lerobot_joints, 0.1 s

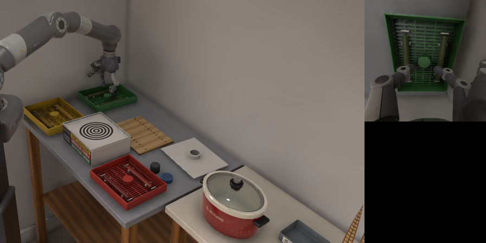R joints 20 73 -14 44 -2 74 -95, 752 -309 82, 4 4 -100, 75 66 6, 47, tips 0 -38 176, 30 125 156, 0 32 178, -30 125 157. Torso joints 897. Base. Camera -1216 -614 1085, 86 -4 -51, 1 -99 10
{"j1.pos": 19.7, "j2.pos": 73.4, "j3.pos": -14.3, "j4.pos": 43.9, "j5.pos": -2.0, "j6.pos": 74.2, "j7.pos": -94.6, "grip.pos": 31, "thumb_x.pos": 0.0, "thumb_y.pos": -38.3, "thumb_z.pos": 175.9, "index_x.pos": 30.3, "index_y.pos": 125.2, "index_z.pos": 156.5, "middle_x.pos": 0.0, "middle_y.pos": 31.9, "middle_z.pos": 177.6, "ring_x.pos": -30.3, "ring_y.pos": 124.8, "ring_z.pos": 156.9, "t1.pos": 896.8, "forward.pos": 0.0, "left.pos": 0.0, "turn_left.pos": 0.0}

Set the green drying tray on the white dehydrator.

{"j1.pos": 19.9, "j2.pos": 74.4, "j3.pos": -14.3, "j4.pos": 42.8, "j5.pos": -2.1, "j6.pos": 74.6, "j7.pos": -94.6, "grip.pos": 31, "thumb_x.pos": 0.0, "thumb_y.pos": -36.9, "thumb_z.pos": 175.8, "index_x.pos": 30.3, "index_y.pos": 125.3, "index_z.pos": 156.8, "middle_x.pos": 0.0, "middle_y.pos": 34.1, "middle_z.pos": 178.5, "ring_x.pos": -30.3, "ring_y.pos": 124.3, "ring_z.pos": 156.3, "t1.pos": 896.6, "forward.pos": 0.0, "left.pos": 0.0, "turn_left.pos": 0.0}
